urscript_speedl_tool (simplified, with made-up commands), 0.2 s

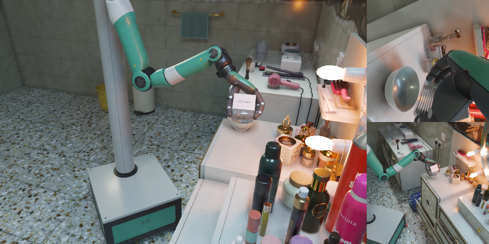R 237 496 1013, -12 79 -60, 98 0 -20, 79, tips 22 8 153, 30 108 154, 6 109 154. Camera 577, 0 47 88, 100 0 0

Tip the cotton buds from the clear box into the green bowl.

speedl(in_tool([0.022, -0.005, -0.012, 0.04, -0.28, 0.02]), a=5)
rq_move(117)
set_thumb([0.000, 0.000, 0.000])
set_index([0.000, 0.000, 0.000])
set_middle([0.000, 0.000, 0.000])
